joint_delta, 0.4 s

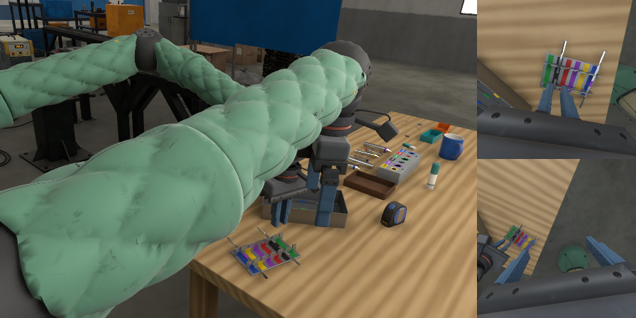R joints 105 12 -90 72 102 -97 61, 875 101 295, 0 0 -100, 0 -100 0, 110. L joints 112 47 -122 93 104 -74 -15, 846 344 91, -1 1 -100, -81 -58 0, 16. Torso joints 610. Camera 754 -448 601, -2 91 -41, 100 5 6

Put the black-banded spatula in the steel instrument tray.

R500500500501500500501500 L482494503494492514501500
